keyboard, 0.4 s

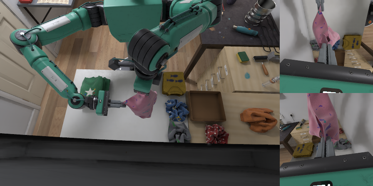R -84 621 188, 99 16 -3, -3 0 -100, 2. L 14 453 201, -1 100 0, 28 0 96, 2. Base. Camera 970, -1 93 37, 100 1 0

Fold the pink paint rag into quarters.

R> a12 f2 w6 j6 z3 L> d6 f16 w5 k1 e12 j1 x2
